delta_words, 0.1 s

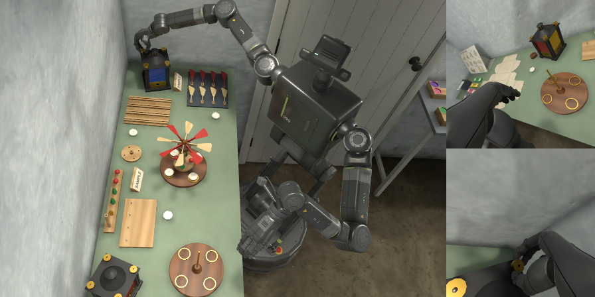R -254 1343 1508, 1 100 0, -87 0 50, 15, tips 14 33 124, 25 63 125, 6 62 124, -10 40 61, -21 40 55. L 224 1234 514, 0 100 0, 74 0 67, 96, tips 15 12 123, 21 -106 124, 4 -106 125, -13 -107 122, -28 -104 102. Base. Camera 1521, 8 81 57, 99 -10 0

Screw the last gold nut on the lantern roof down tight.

R left 2 up 1 near 1 cw 22 close 15t502512497i498492498m500495499r500500500l500499499 L right 0 B500500500
